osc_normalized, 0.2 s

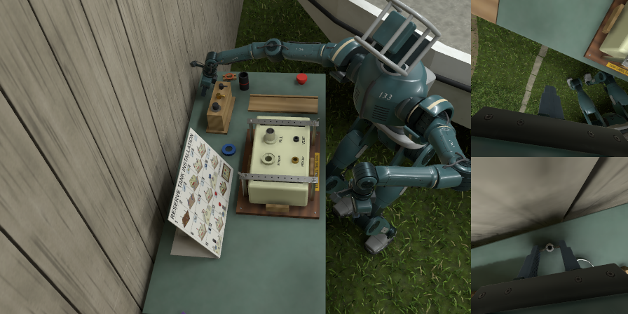R 471 -735 24, 22 -21 -95, -69 -73 0, 39. L 491 331 291, -1 0 -100, -51 -86 0, 0. Base. Camera 1167 837 1593, -29 -56 -78, -84 54 -8

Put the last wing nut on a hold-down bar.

[0.000, 0.000, 0.059, 0.000, 0.000, 0.000, 0.48, 0.000, 0.000, 0.000, 0.000, 0.000, 0.000, 1.00, 0.000, 0.000, 0.000]
